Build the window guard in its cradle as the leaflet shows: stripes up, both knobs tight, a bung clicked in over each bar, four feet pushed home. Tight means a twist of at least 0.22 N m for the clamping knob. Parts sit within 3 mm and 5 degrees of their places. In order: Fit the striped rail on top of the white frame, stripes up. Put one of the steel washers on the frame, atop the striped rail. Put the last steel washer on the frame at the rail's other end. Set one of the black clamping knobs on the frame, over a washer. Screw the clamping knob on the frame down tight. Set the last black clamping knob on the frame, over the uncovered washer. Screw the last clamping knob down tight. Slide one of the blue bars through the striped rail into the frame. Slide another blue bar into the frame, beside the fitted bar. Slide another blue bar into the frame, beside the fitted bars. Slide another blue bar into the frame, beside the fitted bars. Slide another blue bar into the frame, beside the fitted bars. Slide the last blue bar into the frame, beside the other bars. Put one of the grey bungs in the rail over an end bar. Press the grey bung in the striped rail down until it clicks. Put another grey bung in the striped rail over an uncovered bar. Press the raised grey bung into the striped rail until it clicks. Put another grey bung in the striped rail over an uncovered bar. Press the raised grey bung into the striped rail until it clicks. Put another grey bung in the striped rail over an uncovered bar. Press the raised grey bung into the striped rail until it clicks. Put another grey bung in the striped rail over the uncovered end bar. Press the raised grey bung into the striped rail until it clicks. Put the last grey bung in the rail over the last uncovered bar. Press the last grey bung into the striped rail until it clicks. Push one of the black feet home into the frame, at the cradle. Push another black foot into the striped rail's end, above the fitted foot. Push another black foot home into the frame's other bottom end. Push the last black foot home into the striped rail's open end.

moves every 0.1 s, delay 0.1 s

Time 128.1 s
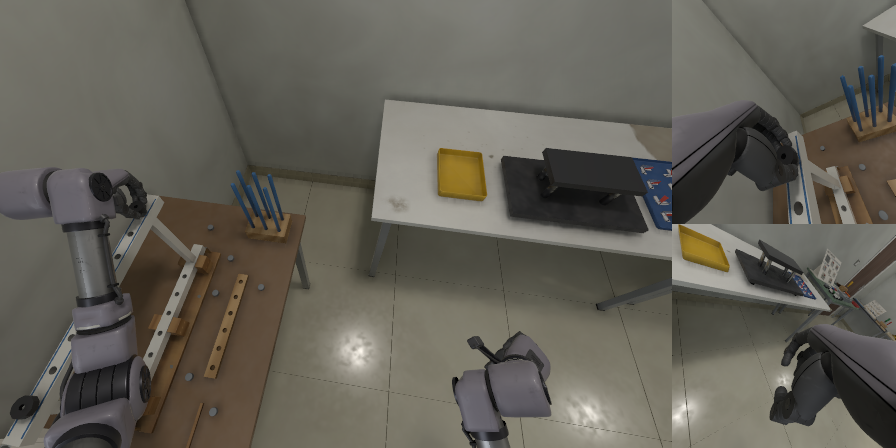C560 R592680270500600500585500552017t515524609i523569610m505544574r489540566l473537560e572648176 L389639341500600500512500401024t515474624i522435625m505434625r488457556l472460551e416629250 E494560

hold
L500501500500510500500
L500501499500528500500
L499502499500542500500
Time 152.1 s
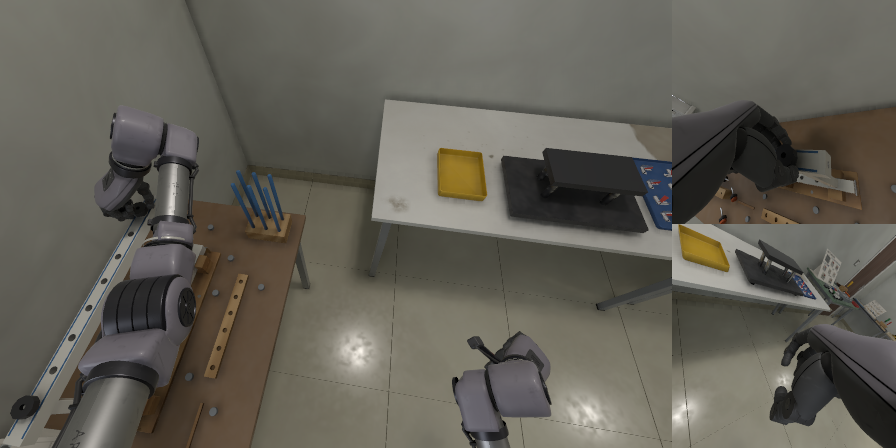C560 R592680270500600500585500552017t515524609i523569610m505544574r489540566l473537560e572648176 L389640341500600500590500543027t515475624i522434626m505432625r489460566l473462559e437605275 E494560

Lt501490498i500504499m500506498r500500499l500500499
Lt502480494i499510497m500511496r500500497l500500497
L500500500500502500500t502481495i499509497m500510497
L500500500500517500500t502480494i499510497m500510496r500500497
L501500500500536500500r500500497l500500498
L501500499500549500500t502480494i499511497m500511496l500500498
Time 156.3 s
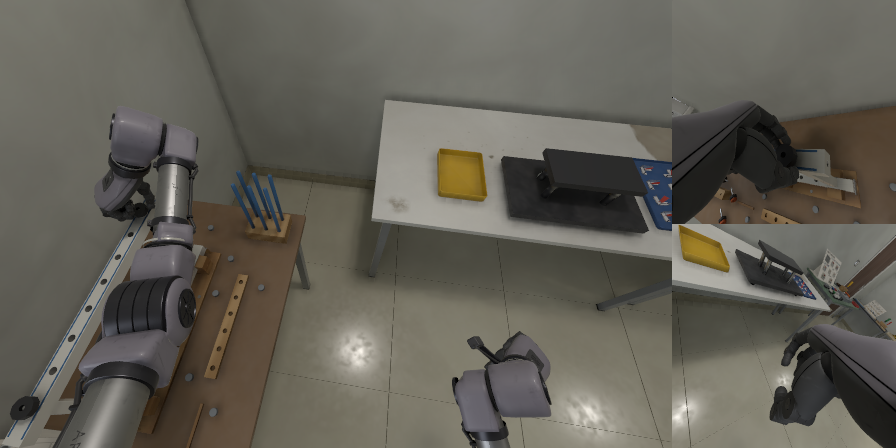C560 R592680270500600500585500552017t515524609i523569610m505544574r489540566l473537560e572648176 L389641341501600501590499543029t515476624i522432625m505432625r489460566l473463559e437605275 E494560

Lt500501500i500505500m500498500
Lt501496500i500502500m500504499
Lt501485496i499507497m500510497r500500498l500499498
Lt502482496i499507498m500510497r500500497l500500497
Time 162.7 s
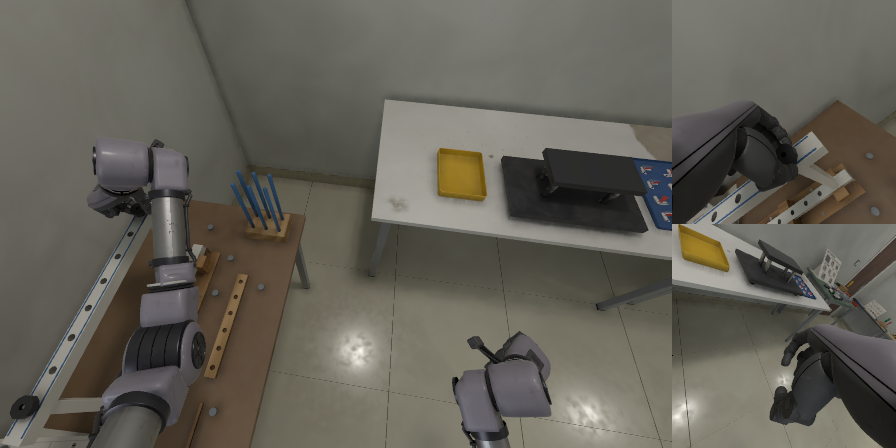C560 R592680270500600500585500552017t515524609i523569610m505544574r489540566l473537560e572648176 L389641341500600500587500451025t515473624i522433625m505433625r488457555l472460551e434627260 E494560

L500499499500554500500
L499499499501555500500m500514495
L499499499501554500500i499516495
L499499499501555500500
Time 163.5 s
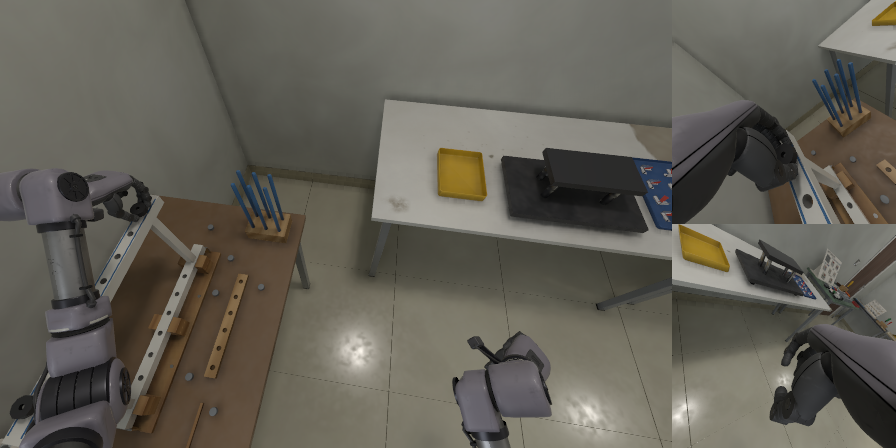C560 R592680270500600500585500552017t515524609i523569610m505544574r489540566l473537560e572648176 L389641340499600500462500407025t515473624i522433625m505433625r488457555l472460551e407623251 E494560

L499499500500552499500t501492498i500504499m500504499
L498499501501549499500t500501500i500499500m500499500
L499499500500535499500
Lt499500500i500499500m500499500
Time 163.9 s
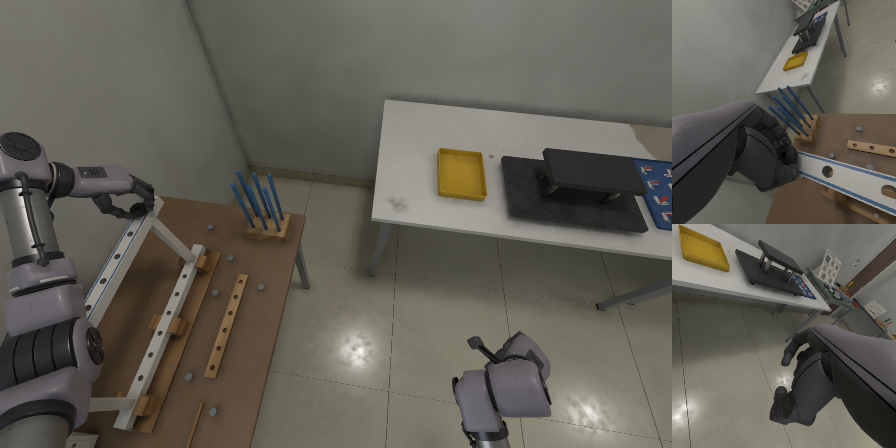C560 R592680270500600500585500552017t515524609i523569610m505544574r489540566l473537560e572648176 L388641340500600501414501449029t516475624i522431626m505432625r488457555l472460551e406606263 E494560

L501500499499489500500t499500500m500499500
L500500500499467500500t500502500i500498500m500497500
L501500499500454499500t500507500i501494500m500493500r500501503l500501502
L501500500500448499500i501492500m500495500r500501505l500501504
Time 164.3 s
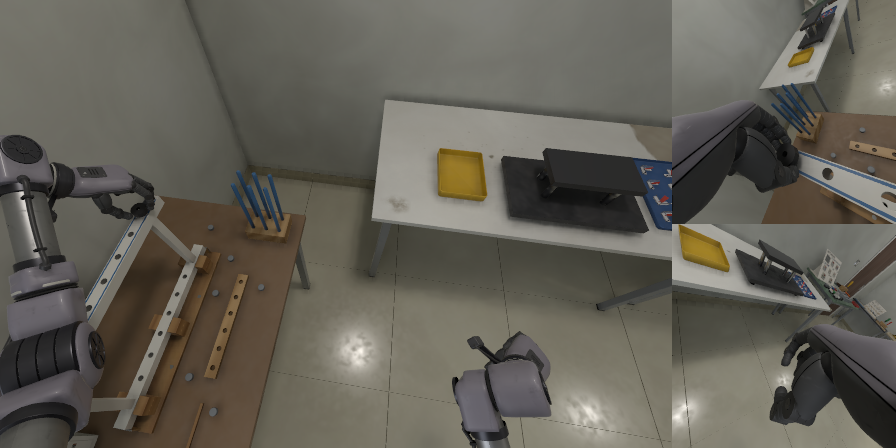C560 R592680270500600500585500552017t515524609i523569610m505544574r489540566l473537560e572648176 L388640340500600500443500418037t515479624i523427626m505427626r488458557l472460552e405616255 E494560

L502500500500446499500t500504500i500496500m500497500r500501505l500501505
L502500501500444499500r500501505l500501505
L501500501500445500500r500501505l500501504
L501501501500444500500i500501500r500501505l500501504
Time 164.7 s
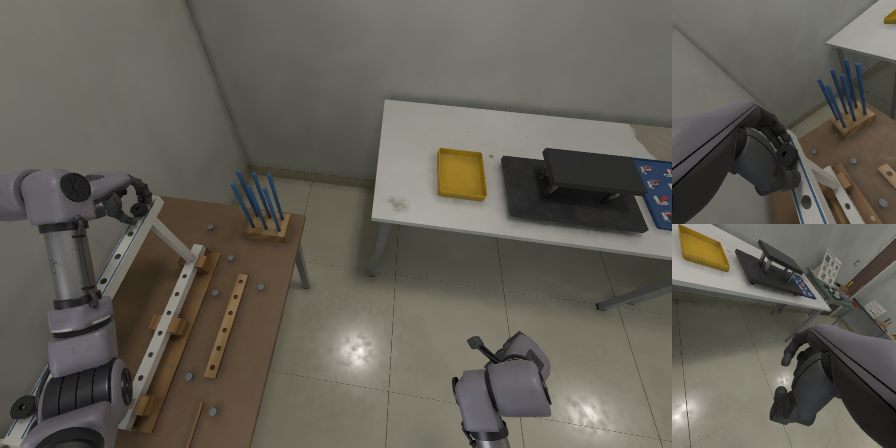C560 R592680270500600500585500552017t515524609i523569610m505544574r489540566l473537560e572648176 L389640340501600500507500400042t515482624i523425626m505425626r489459563l473462557e414629249 E494560

L501501501500444500500
L501500501500444500500
L500500502499446501500
L500500502498445501500
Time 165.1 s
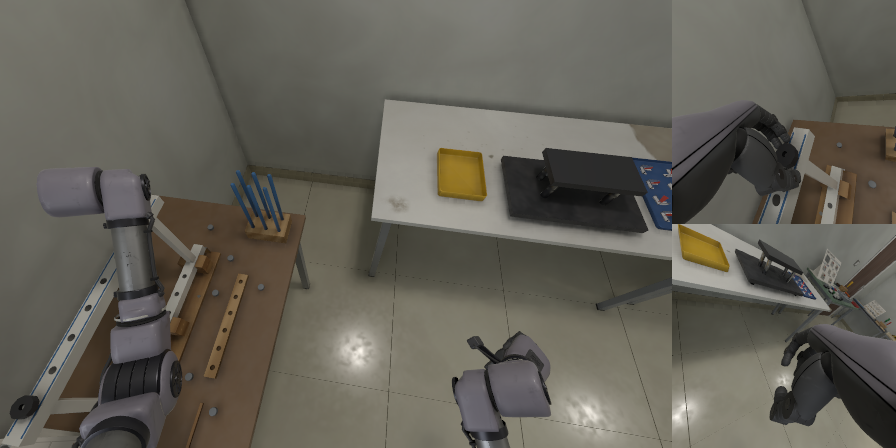C560 R592680270500600500585500552017t515524609i523569610m505544574r489540566l473537560e572648176 L388641341501600501581500441041t515482624i523425626m505425626r489460566l473462560e430630255 E494560

L500500502498445500500
L500500501499445500500
L500500501499446501500t500497500i500504500m500504500
L500500501499449501500t500495500i499506500m500506500
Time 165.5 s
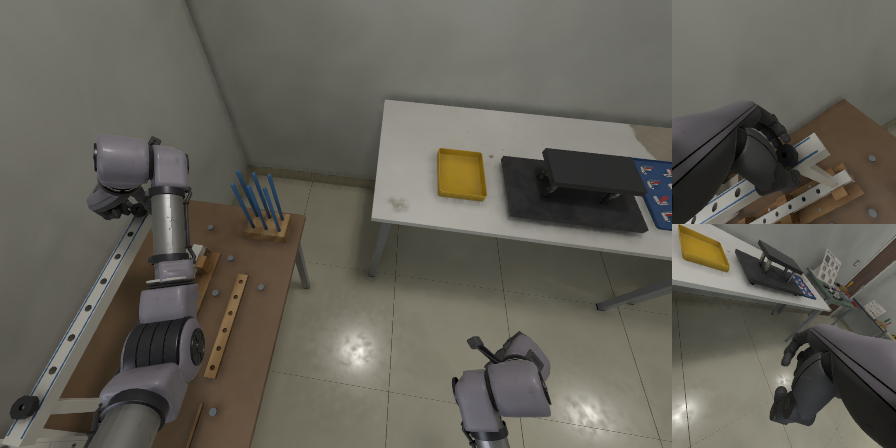C560 R592680270500600500585500552017t515524609i523569610m505544574r489540566l473537560e572648176 L389641341501600501600499504040t515481624i523426626m505426626r489460566l473462560e437618267 E494560

L500499500499456500500i499506500
L500499499499475500500t500496500i499506500m500506500
L500499499499492500500t500497500i499506499m500501499
Lt500497500i499506499
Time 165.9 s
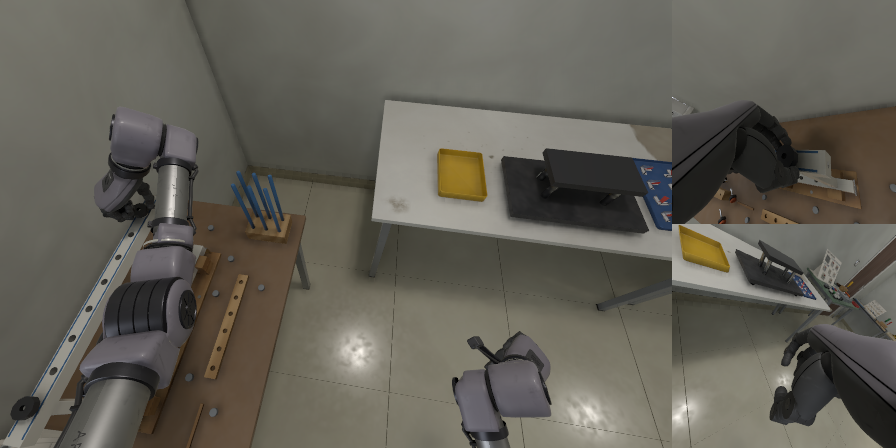C560 R592680270500600500585500552017t515524609i523569610m505544574r489540566l473537560e572648176 L388641341500600501590499543029t515477624i522433626m505432625r489460566l473462560e437605275 E494560

Li500503499m500503499
Lt501485496i499508498m500509498r500500498l500500498
Lt502474492i499513496m500514496r500500497
L500501500t503469489i499516495m500515494l500500497
L500501501500507500500t503471490r500500497
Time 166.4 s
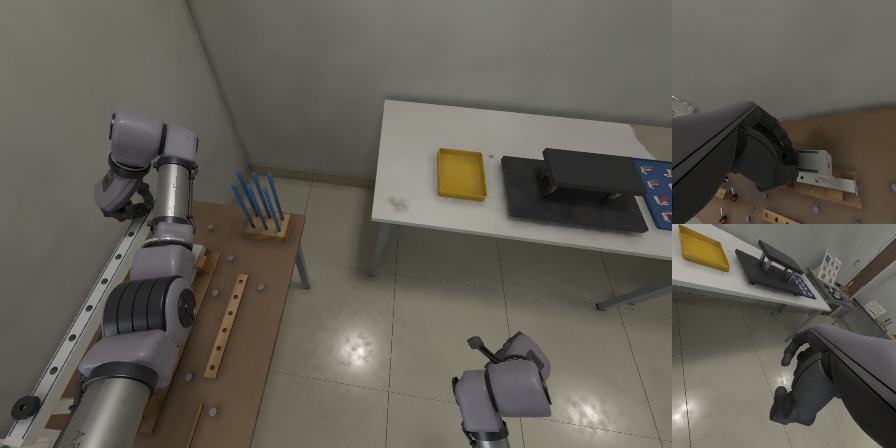C560 R592680270500600500585500552017t515524609i523569610m505544574r489540566l473537560e572648176 L388641341500600500591499542025t515474624i522434625m505434625r489460563l473462557e437605275 E494560

L501501501500526500500t502479494i499512496m500511496r500500497l500500498
L502501500500544500500t502479494i499513496l500500498
L502501499501553500500t503476492i499515496m500513495r500500497l500500498
L501500499501555501500t503472490i499516495m500514494l500500498
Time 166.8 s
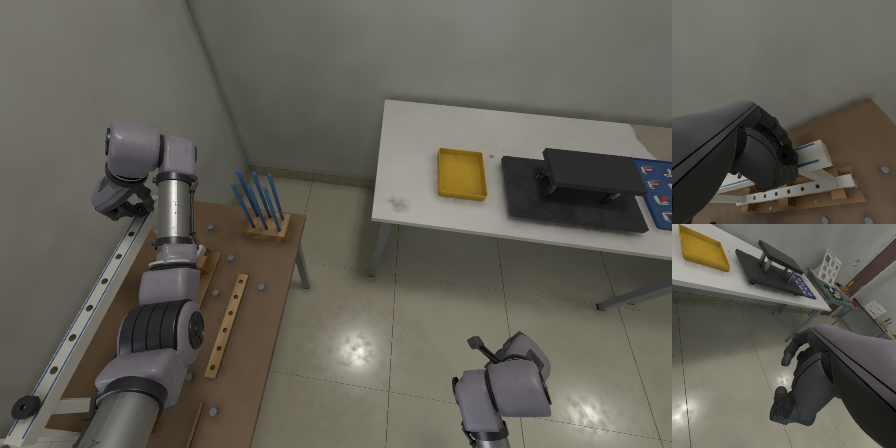C560 R592680270500600500585500552017t515524609i523569610m505544574r489540566l473537560e572648176 L389641341501600500599499483025t515474624i522434625m505434625r489460559l473462555e437620266 E494560

L500500499501555501500t503470489i499517495m500515494r500499497l500499498
L500500499500554501500l500499498
L500500499500555500500r500499498l500499498
L500500498501555500500r500499499l500499498
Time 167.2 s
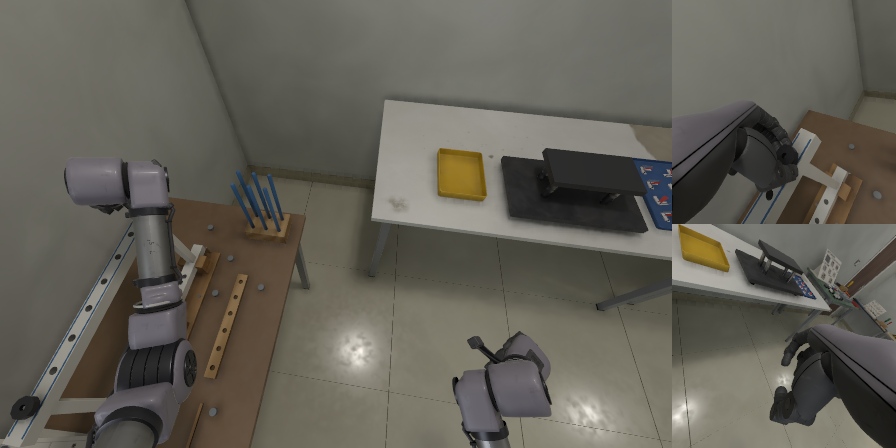C560 R592680270500600500585500552017t515524609i523569610m505544574r489540566l473537560e572648176 L389641341500600500560500420025t515474624i522434626m505434625r488458557l473461552e429630255 E494560

L499500498501554500500
L499500498501555500500
L499500499500555499500
L499500499500555499500
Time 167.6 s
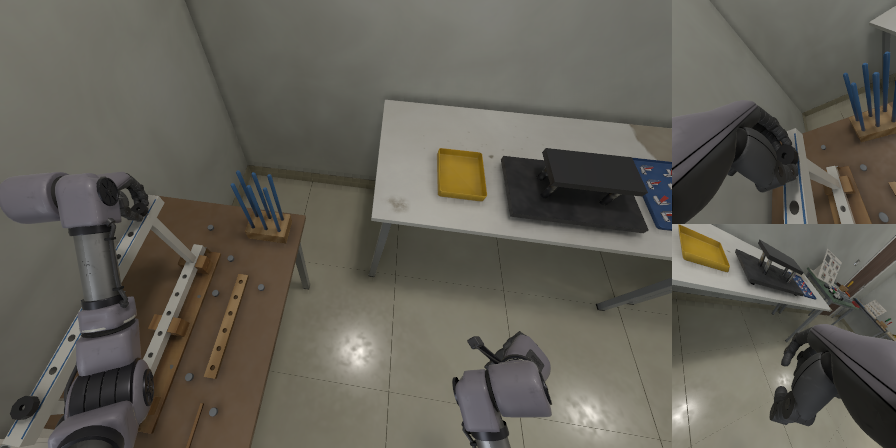C560 R592680270500600500585500552017t515524609i523569610m505544574r489540566l473537560e572648176 L389641341500600500487500401025t515474624i522434626m505434625r488458556l472460551e412628249 E494560

L498500499500555499500
L498500499501554500500t502481494i499512496m500510496
L498500499501553500500t500495499i500503499m500503499
L499500499500548499500t500501500i500499500m500499500
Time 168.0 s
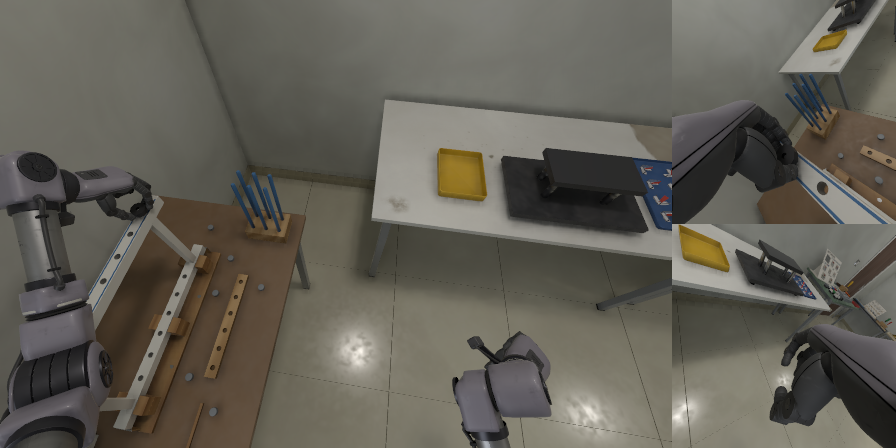C560 R592680270500600500585500552017t515524609i523569610m505544574r489540566l473537560e572648176 L388641340500600501423500436027t515475624i522433626m505433625r488458556l472460551e405614257 E494560

L500499499500531499500
L500499499500510500500i500499500m500499500
L500500499500484500500t499500500i500499500m500499500
L500500500499465500500t500503500i500497500m500497500
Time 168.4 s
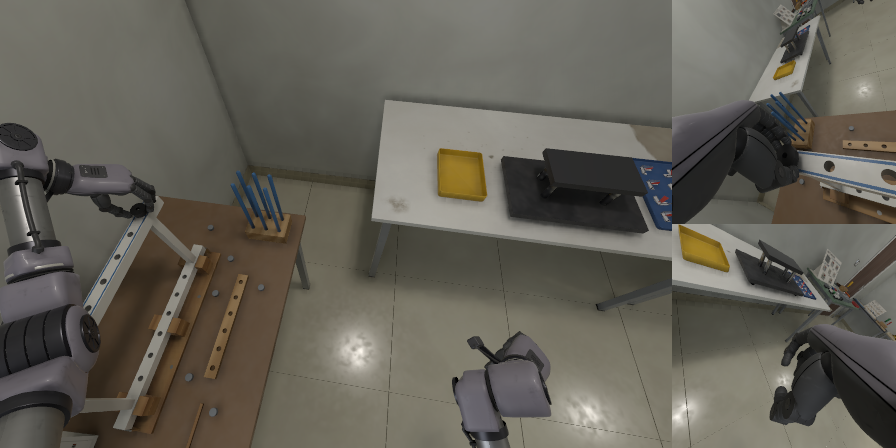C560 R592680270500600500585500552017t515524609i523569610m505544574r489540566l473537560e572648176 L388641340500600501417501444030t515476624i522431626m505431625r488458556l472460551e406608261 E494560

L500501499499453499500t500507500i501492500m500493500r500501504l500501503
L501500500500448499500t500505500i501493499m500494500r500501505l500501504
L502500500500445499500i500496499r500501505l500501505
L502500501500446500500r500501505l500501505
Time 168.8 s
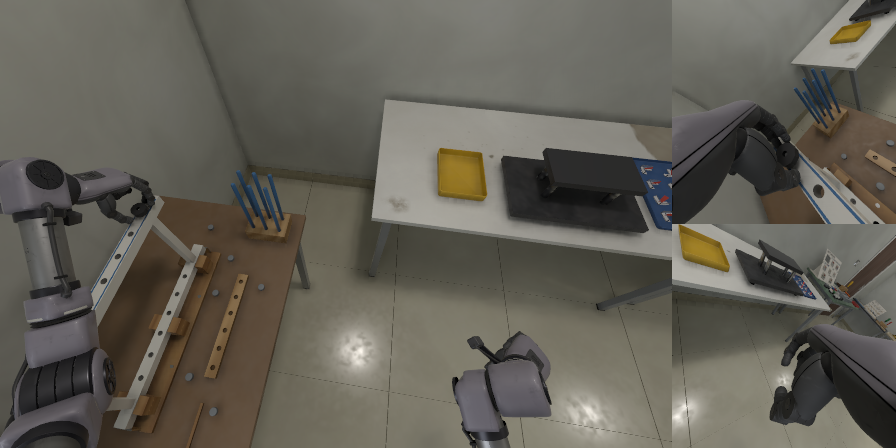C560 R592680270500600500585500552017t515524609i523569610m505544574r489540566l473537560e572648176 L389641340501600500482500402042t515481624i523424625m505425625r489459562l473462556e408624250 E494560

L501500501500446500500i500501500r500501505l500501504
L501500502500445500500
L501500501500445500500
L501500501499445501500l500500501
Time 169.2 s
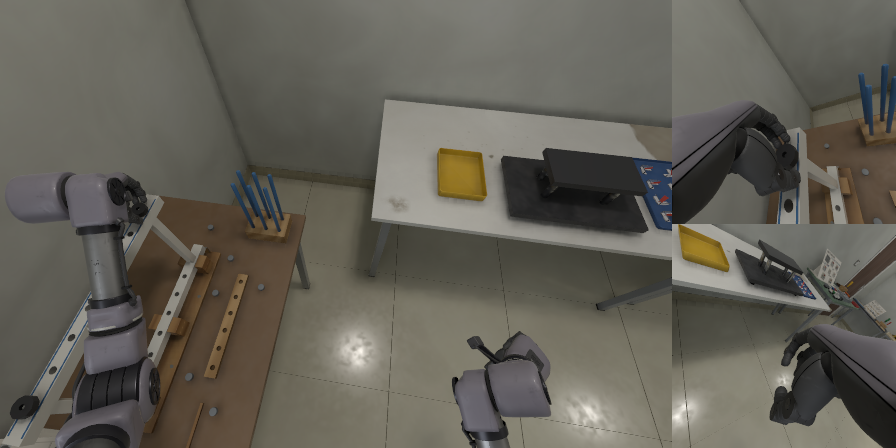C560 R592680270500600500585500552017t515524609i523569610m505544574r489540566l473537560e572648176 L389641340502600501556500417042t515482624i523425625m505425625r489460566l473462559e423631252 E494560

L500500501499446501500
L500500502499444501500
L500500502499444501500
L501500502498445500500
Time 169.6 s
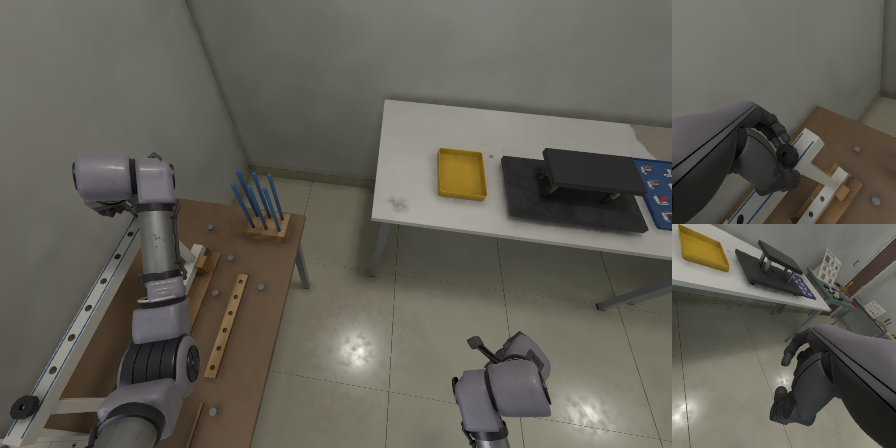C560 R592680270500600500585500552017t515524609i523569610m505544574r489540566l473537560e572648176 L389641341501600501598499480042t515482624i523425625m505425625r489460566l473462560e435625262 E494560

L500500501498447500500
L499499501499449500500
L499499500499460501500
L500499499499480501500
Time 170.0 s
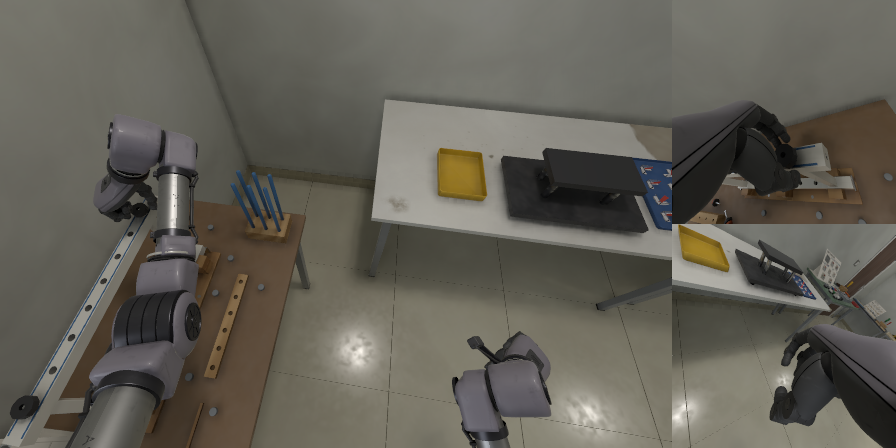C560 R592680270500600500585500552017t515524609i523569610m505544574r489540566l473537560e572648176 L388641341500600501591499541042t515482624i523425625m505425625r489460566l473462560e437607274 E494560

L501500499499494500500
hold
hold
hold
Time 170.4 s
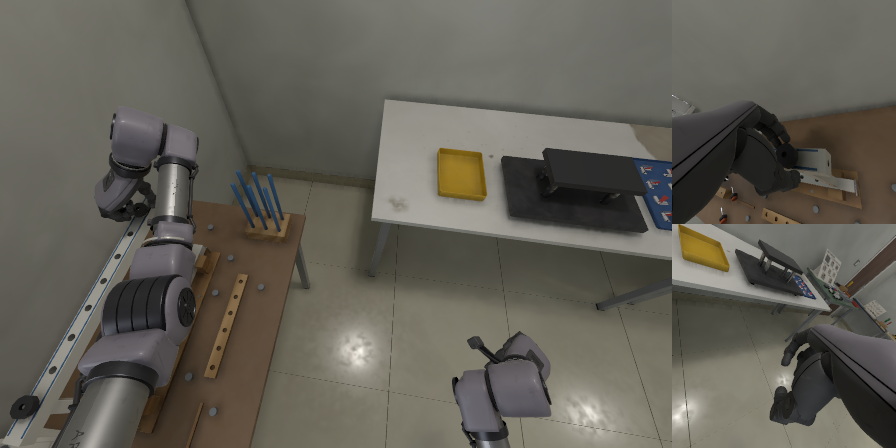C560 R592680270500600500585500552017t515524609i523569610m505544574r489540566l473537560e572648176 L388641341501600500590499543042t515482624i523425625m505425625r489460566l473462560e437605275 E494560

Lt500497500i500503500m500504500
Lt500496500i500504500m500505500
Lt500496500i500504500m500505500
Lt500496500i500504500m500505500
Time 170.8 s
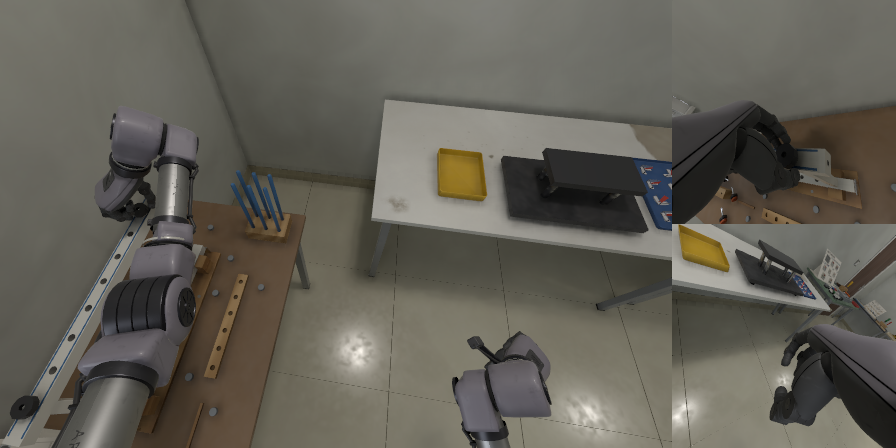C560 R592680270500600500585500552017t515524609i523569610m505544574r489540566l473537560e572648176 L388641341501600500590499543034t515478624i523429625m505430626r489460566l473462560e437605275 E494560

Lt500497500i500504500m500505500
Lt500497500i500504500m500501499
Lt500497500i500504500m500500499
Lt500501500i500502500
Lt501489498i500505499m500508498r500500499l500500499
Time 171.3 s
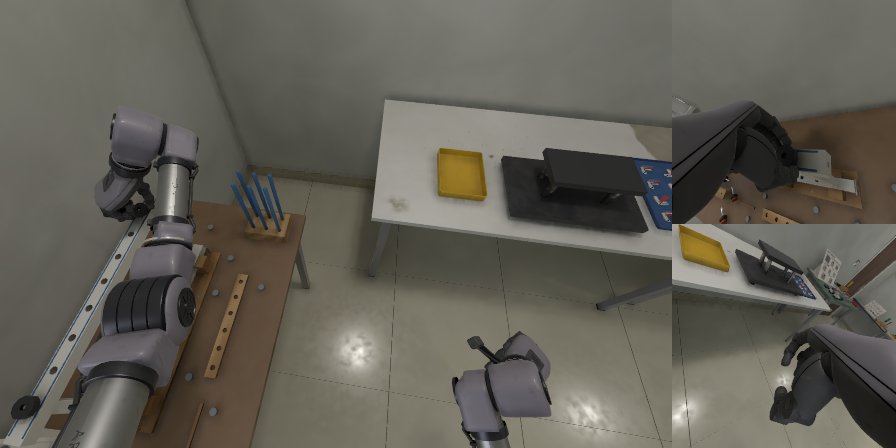C560 R592680270500600500585500552017t515524609i523569610m505544574r489540566l473537560e572648176 L388641341501600500590499543029t515476624i522433625m505431625r489460566l473462560e437605275 E494560

Lt502477493i499511497m500513496r500500497l500500497
Lt504468488i499516495m500517494
Lt503475492i499512496m500513495r500500497
Li499513496m500514495r500500497l500500498
Ll500500498
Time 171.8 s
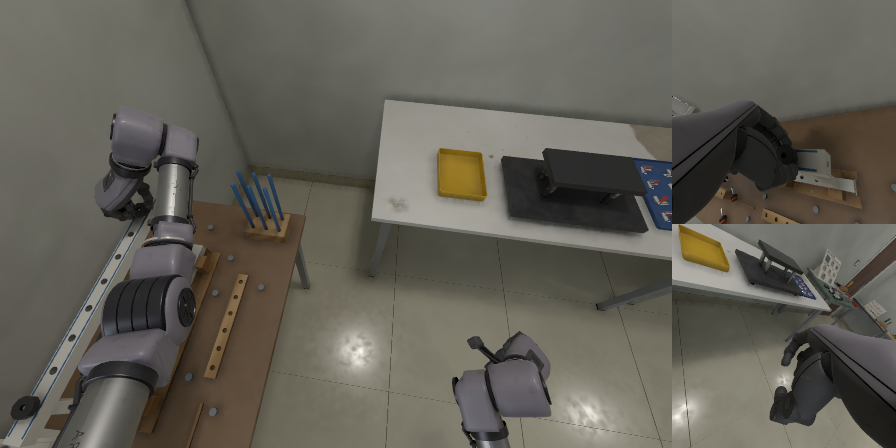C560 R592680270500600500585500552017t515524609i523569610m505544574r489540566l473537560e572648176 L388641341500600500590499543025t515473624i522434625m505433625r489460562l473462557e437605275 E494560

L500500500500507500500r500500497l500500498
L500500500500521500500t502475491r500499497l500500498
L501500500501532500500
L501500499501535500500r500499498l500499498
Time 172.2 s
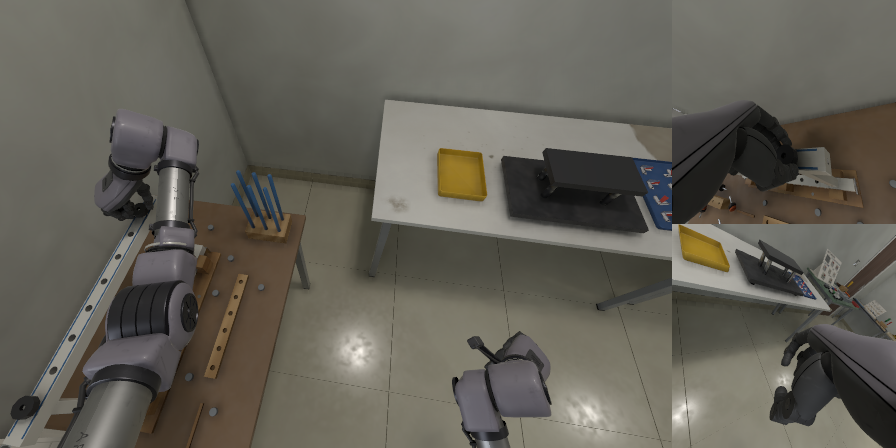C560 R592680270500600500585500552017t515524609i523569610m505544574r489540566l473537560e572648176 L388641341501600500597499525024t516473624i522434625m505433625r488459559l473462554e437613271 E494560

L501500499500536501500r500499498l500499498
L500500500500535501500t502472490i499514496m500516494
L500500499500536500500t501473491m500515495r500499498l500499499
L500499499500535500500t501472490m500516494r500499499l500499499
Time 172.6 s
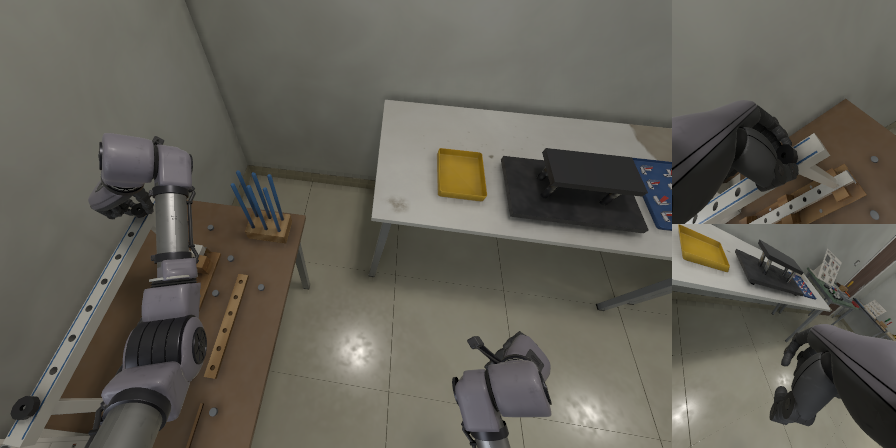C560 R592680270500600500585500552017t515524609i523569610m505544574r489540566l473537560e572648176 L389641341500600500595500469024t516473624i522434625m505434625r488458556l473461552e435625262 E494560

L500500499501536500500t502469488i499516495m500517493
L500500499501536500500t502465485i499518493m500519491l500499499
L499500499500536500500
L499499499500536500500
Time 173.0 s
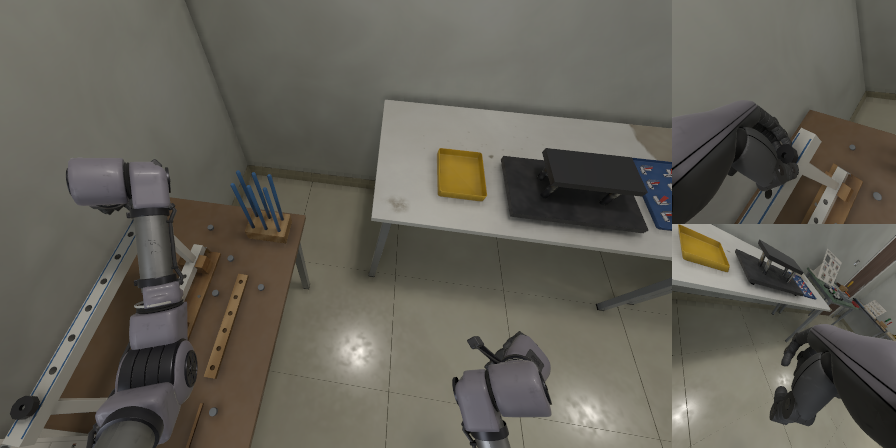C560 R592680270500600500585500552017t515524609i523569610m505544574r489540566l473537560e572648176 L389641341500600500568500427023t517472624i522434625m505434625r488457556l472460551e429631255 E494560

L500499499500536500500
L500499499501537499500
L499499500500536499500t499467486
L499499500500536499500
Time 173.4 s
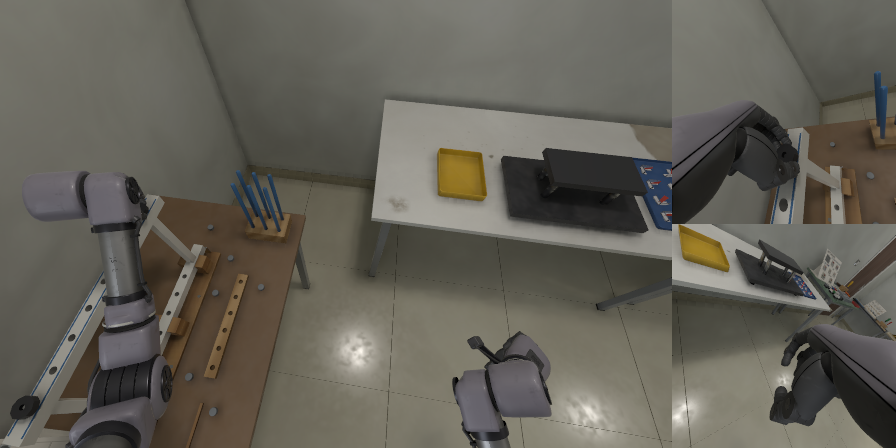C560 R592680270500600500585500552017t515524609i523569610m505544574r489540566l473537560e572648176 L389641340500600500525500403023t520472624i522434625m505434625r488457556l472460551e418631250 E494560

L499499500500532499500
L499499500501523499500t496467486
L499499500501516499500
L500499500500513500500t493467486m500516493
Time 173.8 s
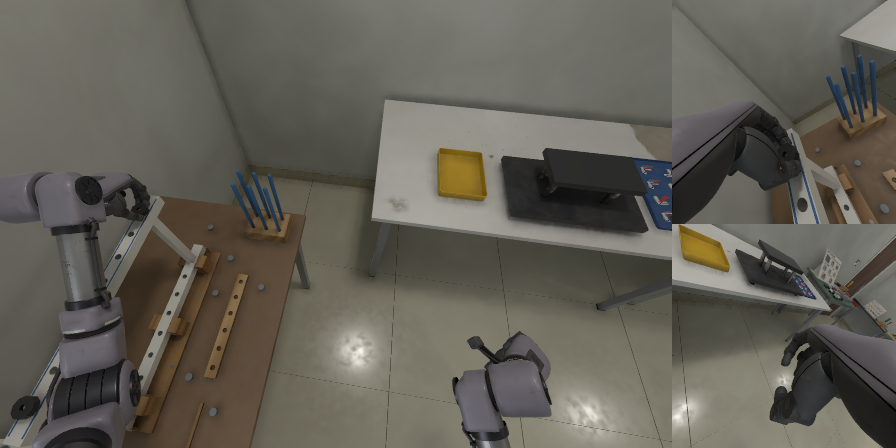C560 R592680270500600500585500552017t515524609i523569610m505544574r489540566l473537560e572648176 L389641340500600501493501400022t521472624i522434625m505435625r488457556l472460551e411628248 E494560

L500500500500496500500
L500500500500491500500
Lt493467486i499518494m500517492
hold
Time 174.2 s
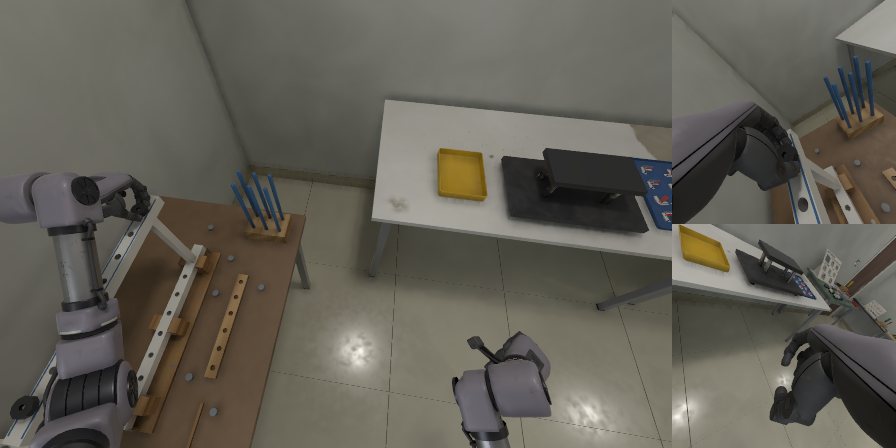C560 R592680270500600500585500552017t515524609i523569610m505544574r489540566l473537560e572648176 L389641340500600501495501400023t518472624i522434625m505434625r488457556l472460551e412628248 E494560

L500500500
Rt500503500i499496500 Lt496483494i499509497m500510496
Rt500505500i499495500 Lt501500500i500501500m500501500
Ri499495500 Lt500501500i500499500m500499500
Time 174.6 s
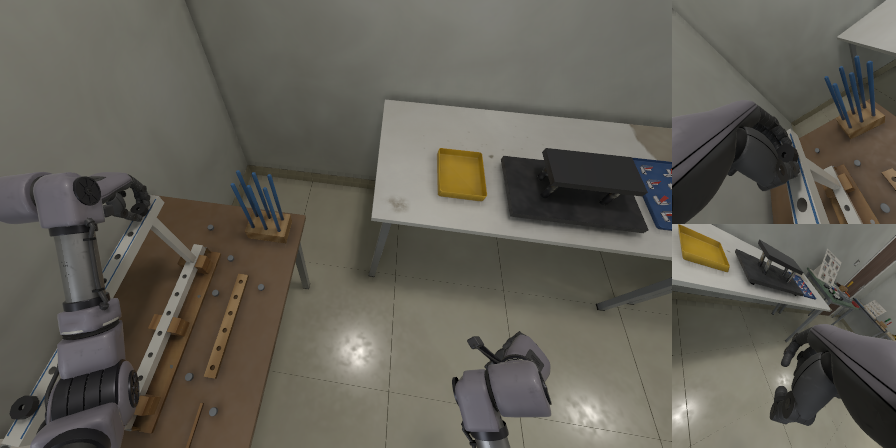C560 R592680270500600500585500552012t515527609i522565610m505544574r489540566l473537560e572648176 L389641340500600501495501400025t520473624i522433625m505434625r488457556l472460551e412628248 E494560

hold
Lt499500500i500499500m500499500
Rt500501500 Lt499500500i500499500m500499500
Rt501499499i500497499r500500499l500500499 Lt499505500i500495500m500495500
Rt500499500i500499500r500501500l500501500 Lt497508500i501492500m500492500r500502505l500501504
Rt500500499r500501500l500501500 Lt496508500i501494500m500494500r500503506l501503505
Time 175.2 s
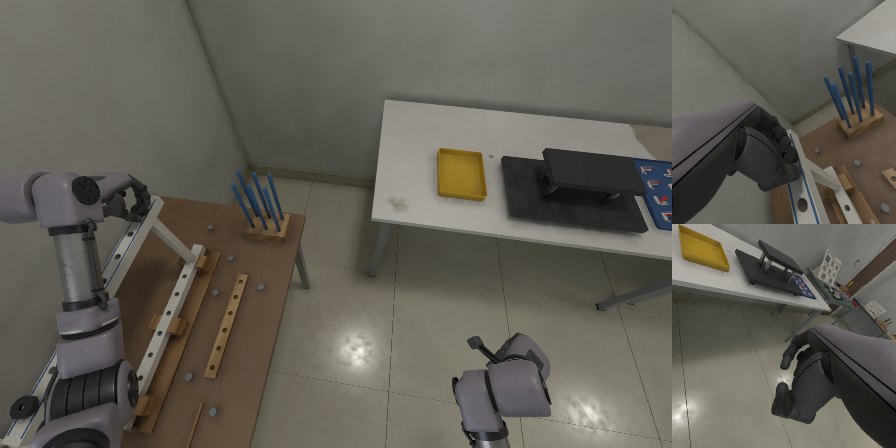C560 R592680270500600500585500552009t516529608i522562609m505544574r489540566l473537559e572648176 L389641340500600501495501400032t519477624i523429625m505429626r488457556l472460551e412628248 E494560

Rt500501500i500501500r500500501l500500501 Lt497503500r500502508l501502506
Ri500501500 Li500501500r500501506l500501505
Rr500499500l500499500 Li500501500r500500504
Ll500500502
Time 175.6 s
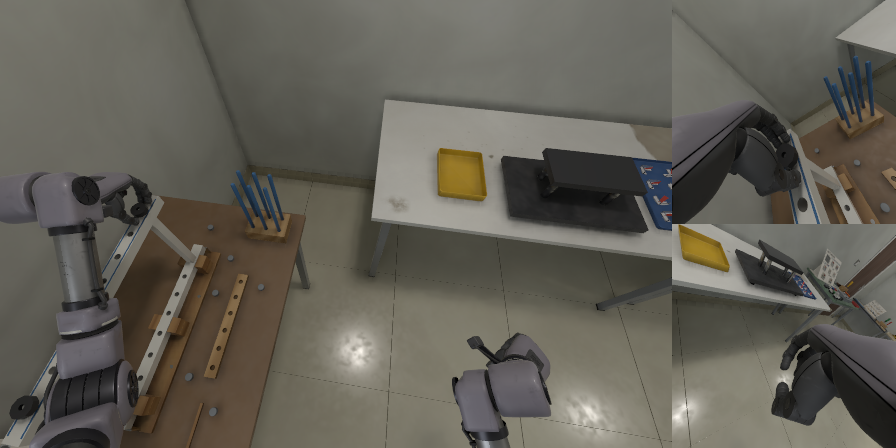C560 R592680270500600500585500552008t516530608i522562609m505544574r489540566l473537560e572648176 L389641340500600501495501400041t515481624i523426625m505425626r489460565l473462559e412628248 E494560

Ll500500501
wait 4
L500493500
L500481500
L502474493
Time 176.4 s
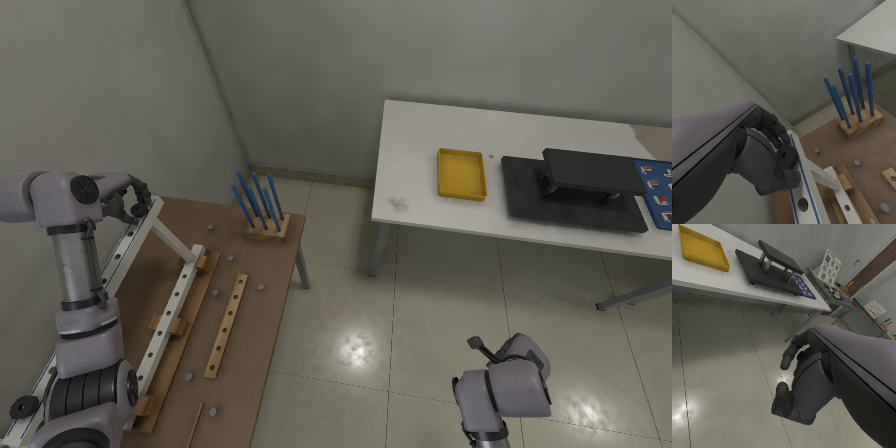C560 R592680270500600500585500552008t516530608i522562609m505544574r489540566l473537560e572648176 L389636340500600501495501400041t515481624i523426625m505425626r489460566l473462559e411627249 E494560

L507477479500501500500
L512488463
L515500452499502500500
L516509448
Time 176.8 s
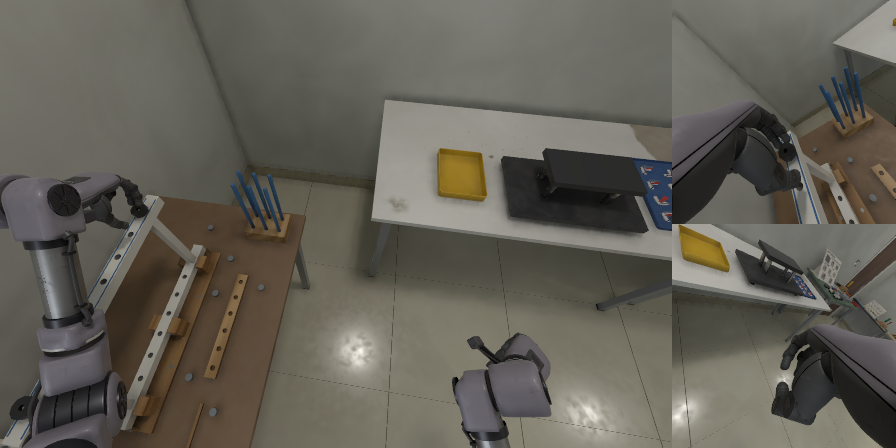C560 R592680270500600500585500552008t516530608i522562609m505544574r489540566l473537560e572648176 L393632327499600501493501400041t515481624i523426625m505425626r489460566l473462559e406631240 E494560

L515515447499502499500
L514519448
L513524449499502499500
L513528451
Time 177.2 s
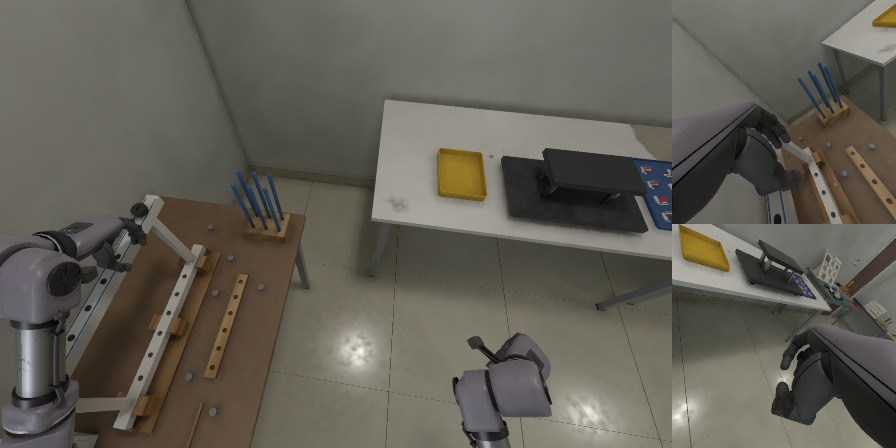C560 R592680270500600500585500552008t516530608i522562609m505544574r489540566l473537560e572648176 L399640304499600501491501400041t515481624i523426625m505425626r489460566l473462559e395635214 E494560

L512533452
L511536455500502499500
L509538458
L508540460500502499500
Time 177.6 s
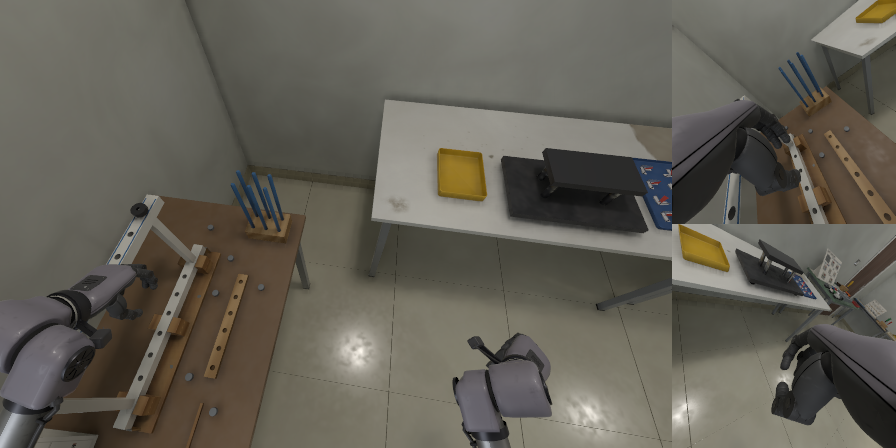C560 R592680270500600500585500552008t516530608i522562609m505544574r489540566l473537560e572648176 L403653288499600501489501401041t515481624i523426625m505425626r489460566l473462559e384625186 E494560

L508543461
L508542462499502499500
L509540461
L509538458
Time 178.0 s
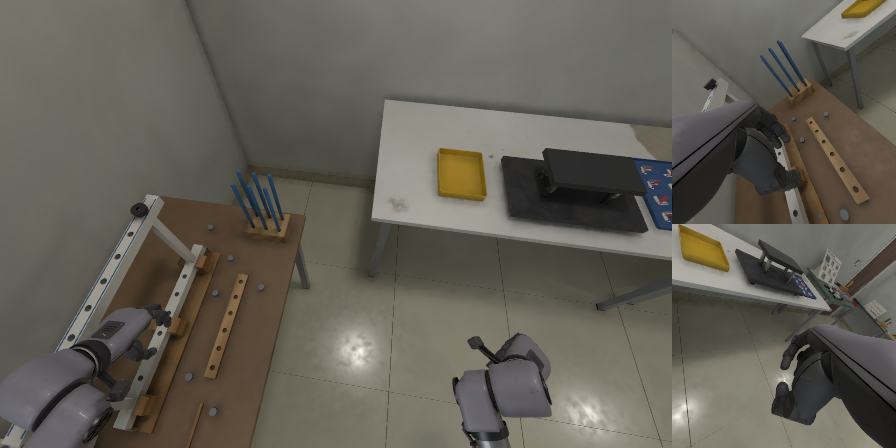C560 R592680270500600500585500552008t516530608i522562609m505544574r489540566l473537560e572648176 L407670272500600500487500401041t515481624i523426625m505425626r489460566l473462559e384618169 E494560

L511533458500501499500
L510527462
L507519471500501500500
L504512482
